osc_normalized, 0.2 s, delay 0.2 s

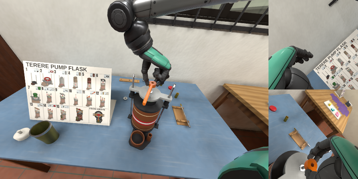R 430 -197 278, -4 -2 -100, -13 -99 3, 20, tips 15 30 124, 24 64 125, 6 66 125, -10 43 56, -22 41 51. L 431 370 471, 30 -21 -93, -76 54 -36, 96, tips 15 12 123, 21 -106 124, 4 -106 125, -13 -107 122, -28 -104 102. Base. Head -19 27. Camera 189 -30 471, 71 -29 -64, -31 -95 7

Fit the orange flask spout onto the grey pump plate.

[-0.004, 0.001, -0.021, 0.001, 0.001, 0.010, 0.88, 0.000, 0.000, 0.000, 0.000, 0.000, 0.000, 0.000, 0.000, 0.000, 0.000, 0.000, 0.000, 0.000, 0.000, 0.000, 0.000, 0.000, 0.000, 0.000, 0.000, 0.000, -1.00, 0.000, 0.000, 0.000, 0.000, 0.000, 0.000, 0.000, 0.000, 0.000, 0.000, 0.000, 0.000, 0.000, 0.000, 0.000, 0.000, 0.000, 0.000, 0.000, 0.000]
